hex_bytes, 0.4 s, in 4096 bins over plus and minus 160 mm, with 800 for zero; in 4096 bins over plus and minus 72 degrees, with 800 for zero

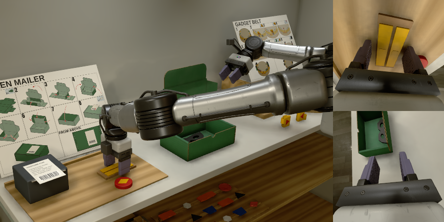R 252 471 1519, -64 56 -52, -62 3 79, 44. L -145 648 1117, 0 100 0, 69 0 -73, 66. Base. Camera 673, 1 38 93, 100 -2 0

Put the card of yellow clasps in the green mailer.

8008008008008008008837FF7FF82E800800800B86800800800
